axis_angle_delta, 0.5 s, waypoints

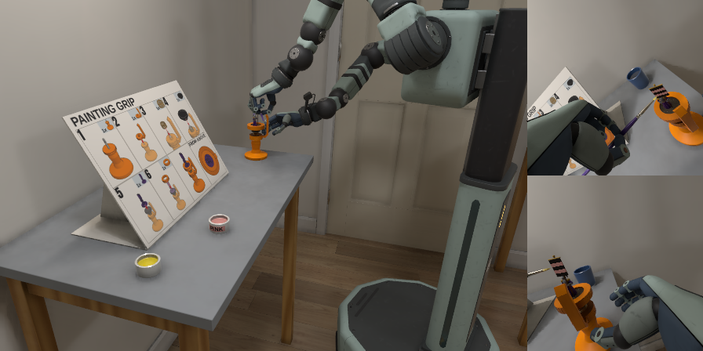R 522 159 879, 18 88 -44, 98 -21 -2, 46, tips 13 10 105, 17 68 106, 3 68 105, -11 69 102. L 469 271 961, 10 -2 -99, -79 -61 -7, 0, tips 15 -31 91, 16 -44 91, 6 -38 53, -9 -36 47. Base. Camera -244 1151 1258, 57 -72 -40, -78 -62 0

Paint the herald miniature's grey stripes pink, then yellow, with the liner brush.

right position: 0.0 0.0 0.0; gripper: 4.6; thumb: 0.0 0.0 0.0; middle: 0.0 0.1 0.0; ring: 0.0 0.0 0.0
left position: 0.0 0.2 -0.1; thumb: 0.1 -0.9 -0.3; index: 0.3 1.3 -1.0; middle: 0.0 0.0 0.0; ring: 0.0 0.0 0.0
base: 0.0 0.0 0.0
